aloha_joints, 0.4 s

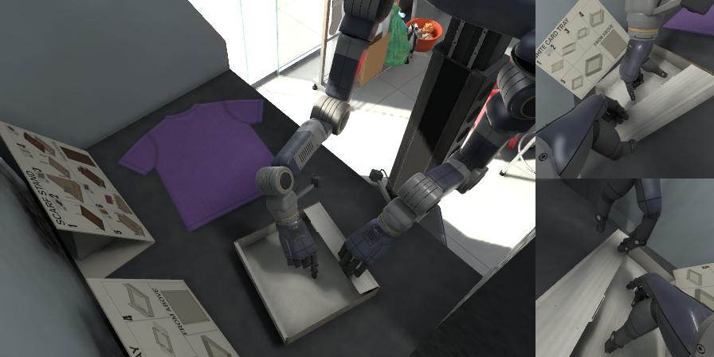R joints -19 37 0 59 32 -77 -61, 526 54 773, 1 1 -100, 21 98 1, 71, tips 15 -13 123, 15 103 125, 6 44 75, -10 40 66, -21 39 60. L joints -44 8 44 113 2 -84 -13, 444 157 832, -3 1 -100, -98 21 3, 39, tips 15 -21 125, 21 -74 125, 4 -74 125, -12 -74 122, -27 -76 109. Torso joints 559. Base. Camera 841 357 1738, -34 -47 -82, -77 64 -4
[-0.771, 0.135, 0.762, 1.977, 0.035, -1.470, -0.224, 0.40, 0.015, -0.021, 0.125, 0.021, -0.074, 0.125, 0.004, -0.074, 0.125, -0.012, -0.074, 0.122, -0.027, -0.076, 0.109, -0.331, 0.641, 0.003, 1.037, 0.561, -1.337, -1.068, 0.74, 0.015, -0.013, 0.123, 0.015, 0.103, 0.125, 0.006, 0.044, 0.075, -0.010, 0.040, 0.066, -0.021, 0.039, 0.060, 0.559, 0.000, 0.000, 0.000]

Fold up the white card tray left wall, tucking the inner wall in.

[-0.759, 0.229, 0.776, 1.889, -0.039, -1.544, -0.272, 0.41, 0.015, -0.021, 0.125, 0.021, -0.074, 0.126, 0.005, -0.074, 0.126, -0.012, -0.074, 0.122, -0.027, -0.076, 0.109, -0.330, 0.636, 0.004, 1.013, 0.561, -1.325, -1.081, 0.58, 0.014, -0.002, 0.125, 0.016, 0.091, 0.127, 0.006, 0.044, 0.075, -0.010, 0.040, 0.066, -0.021, 0.039, 0.059, 0.558, 0.000, 0.000, 0.000]
